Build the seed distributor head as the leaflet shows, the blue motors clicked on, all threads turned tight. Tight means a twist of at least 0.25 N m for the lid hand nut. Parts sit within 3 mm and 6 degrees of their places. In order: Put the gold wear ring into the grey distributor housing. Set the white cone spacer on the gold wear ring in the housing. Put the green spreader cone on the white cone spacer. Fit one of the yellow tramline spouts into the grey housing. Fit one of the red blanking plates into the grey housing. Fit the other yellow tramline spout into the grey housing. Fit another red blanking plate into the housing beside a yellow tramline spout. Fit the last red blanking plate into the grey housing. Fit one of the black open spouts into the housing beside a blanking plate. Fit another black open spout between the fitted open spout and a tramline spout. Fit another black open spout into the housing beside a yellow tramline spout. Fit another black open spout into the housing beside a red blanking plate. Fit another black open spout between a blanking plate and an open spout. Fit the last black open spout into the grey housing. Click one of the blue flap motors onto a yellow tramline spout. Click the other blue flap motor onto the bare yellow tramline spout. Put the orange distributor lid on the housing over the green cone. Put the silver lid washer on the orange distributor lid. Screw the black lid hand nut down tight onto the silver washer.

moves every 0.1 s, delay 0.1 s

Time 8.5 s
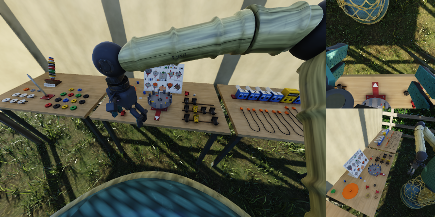C543 R464584326500600500410499544112e582509317 E525544

hold
B500500504
B501500514
B502500528
B503500541
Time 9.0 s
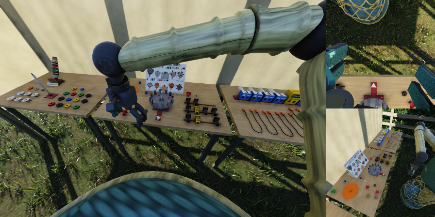C543 R464584326499600500410499544112e583509316 E525544

R498500500 B504500552
B505500561
R499500500 B506500568
B506500573
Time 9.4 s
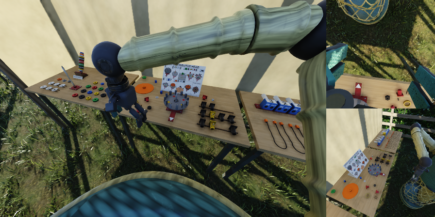C543 R464584326499600500410499544112e585509315 E525544

B505500574
B505500572
B506500568
B505500561
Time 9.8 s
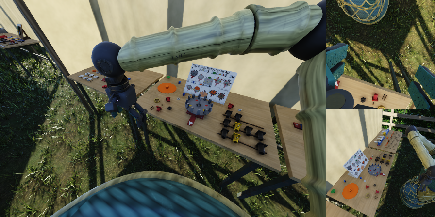C543 R464584326500600500410500544112e585509315 E525544

B504500552
B503500540
B502500527
B501500513
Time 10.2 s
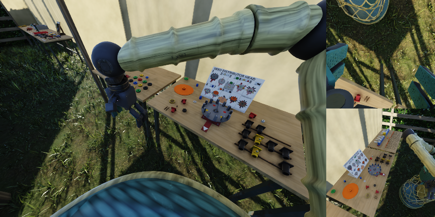C543 R464584326500600500410500544112e583509316 E525544

R502500500
hold
hold
hold
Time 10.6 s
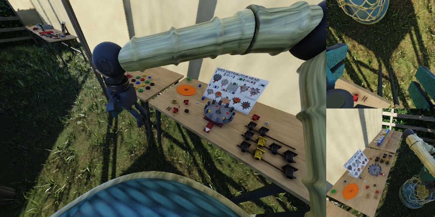C543 R464584326500600500410499544112e582509317 E525544

hold
E488502
E462505
E429510
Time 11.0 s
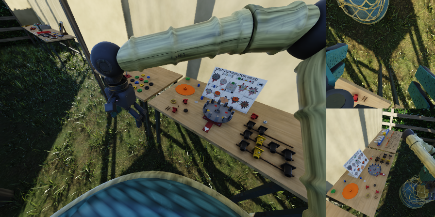C544 R461584325500600500409499541112e580509319 E524544

E404513
E397514
E411512
E441508
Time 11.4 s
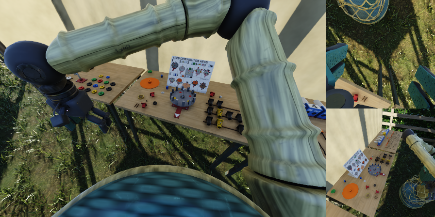C547 R428583305499600500400499504112e540508345 E501547

hold
hold
hold
hold
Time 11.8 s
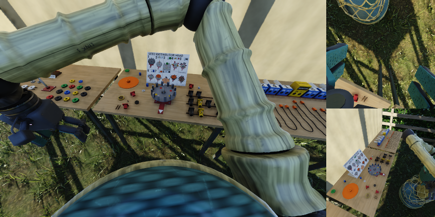C548 R418582294499600500401499489112e523507350 E493548

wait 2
B501500501
B508500508
B520500520
B528501528
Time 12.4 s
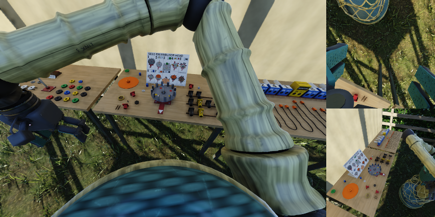C548 R418582294499600500401499489112e522507351 E493548

B525501526
B513500513
hold
hold
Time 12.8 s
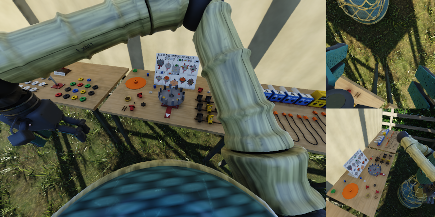C548 R418583294500600499401500489112e523507348 E493548

hold
hold
hold
hold
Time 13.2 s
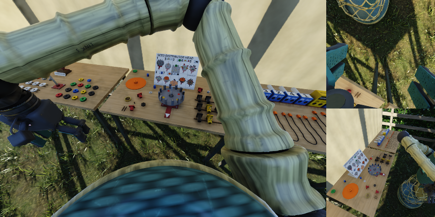C548 R418582294499600500401499489112e523507350 E493548

hold
hold
hold
R500502502500500500468
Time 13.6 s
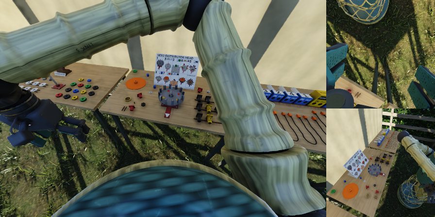C548 R418582294499600500401499489112e523507350 E493548

R500505507
R500513521
R500521536
R499529551
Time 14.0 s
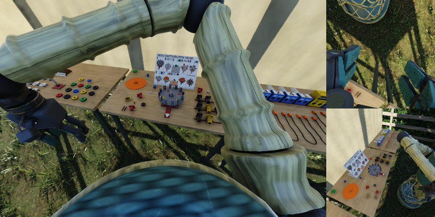C548 R418585299499600500401499489079e524510352 E493548

R499535561
R499537567
R499537569
R499537570
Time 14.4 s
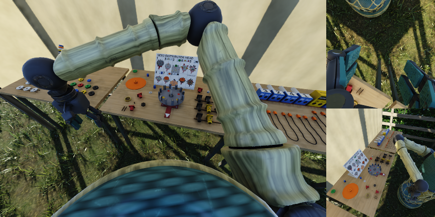C548 R417599324500600499401500489080e530522360 E493548

R499538570
R499538570
R499537570
R498537570
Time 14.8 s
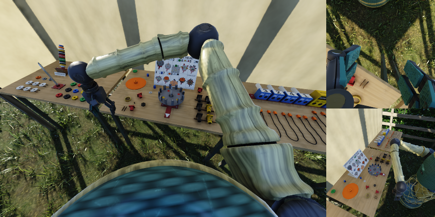C548 R418616354500600499401500489080e535536366 E493548

R498538570
R498538570
R498537570
R498537570
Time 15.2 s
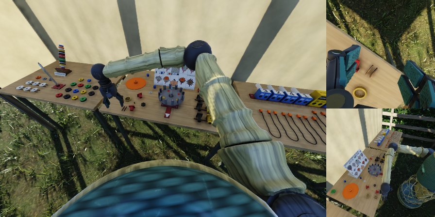C548 R418633385500600499401500489080e534550369 E493548

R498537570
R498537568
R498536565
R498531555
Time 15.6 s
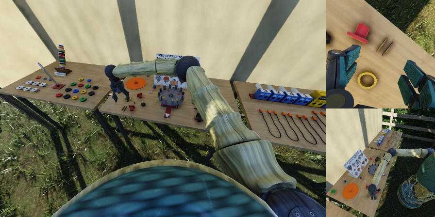C548 R418649415500600499401500489080e525566370 E493548

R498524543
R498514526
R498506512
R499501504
